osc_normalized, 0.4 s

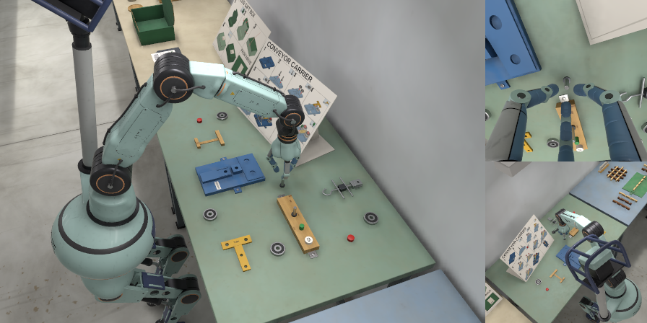R 487 -99 72, -1 0 -100, 71 -71 -1, 28, tips 0 -22 147, 19 11 147, -19 11 147. Base. Camera 45 -961 1105, 23 66 -72, 94 -33 0

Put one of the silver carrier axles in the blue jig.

[-0.003, -0.006, -0.177, 0.000, 0.000, 0.000, 0.88, 0.000, 0.064, -0.022, -0.070, -0.048, -0.032, 0.082, -0.048, -0.035, 0.000, 0.000, 0.000]
